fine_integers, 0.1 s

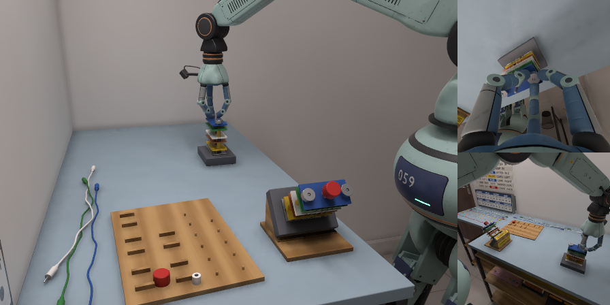R 424 -502 135, 0 -1 -100, -86 -51 0, 14, tips 0 -15 146, 13 8 146, -12 8 146. Base. Camera 708 654 405, -26 -91 -32, -96 28 0
42447,-50217,13467,27220,-15601,83,1438,0,-1529,14557,1304,798,14602,-1237,847,14623,0,0,0

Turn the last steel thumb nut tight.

42477,-50111,13667,26209,-17394,46,0,0,384,13450,-1340,-469,12808,910,-1216,12821,7,2,2
